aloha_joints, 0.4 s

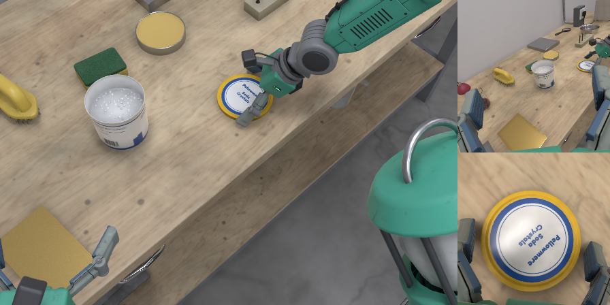R joints 132 21 16 107 -40 0 172, 589 -229 909, 47 35 -81, 59 -81 0, 116. L joints 161 77 39 139 65 19 49, 451 237 1214, 73 -66 -17, -67 -75 0, 116. Torso joints 287. Camera 140 257 1810, 36 -35 -86, -69 -72 1
[2.809, 1.342, 0.673, 2.424, 1.130, 0.331, 0.848, 1.00, 2.305, 0.372, 0.271, 1.875, -0.693, 0.000, 3.007, 1.00, 0.287]

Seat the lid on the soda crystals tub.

[2.809, 1.342, 0.673, 2.424, 1.129, 0.330, 0.849, 1.00, 2.305, 0.372, 0.271, 1.874, -0.692, -0.001, 3.007, 0.80, 0.287]
